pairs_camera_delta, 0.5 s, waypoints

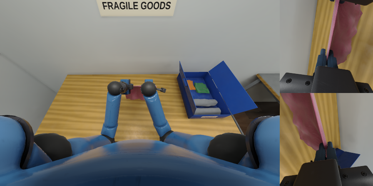R 65 -52 680, 10 -14 98, 0 -99 -14, 8. L -65 -52 692, 28 -13 95, 0 99 13, 7. Base. Head 0 58. Camera 830, 0 -53 -85

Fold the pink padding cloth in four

R: position x=+3 y=+27 z=+5 rotation rx=-1.2 ry=+0.3 rz=-0.3 grip=-4 | L: position x=-1 y=+28 z=+6 rotation rx=-0.8 ry=-0.1 rz=+0.1 grip=+1 | base forward=+0 left=+0 turn_left=+0.0
